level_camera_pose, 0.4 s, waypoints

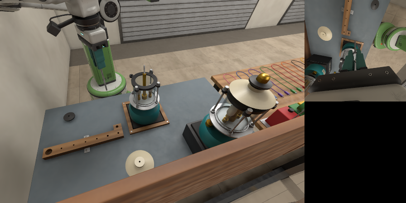R -174 284 426, 0 100 1, -69 -1 72, 12. Base. Camera 637, 3 75 67, 100 -4 0
R457571356500600501431499572012 B500500500

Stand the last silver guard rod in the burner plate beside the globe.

R479557375500600501431499572009
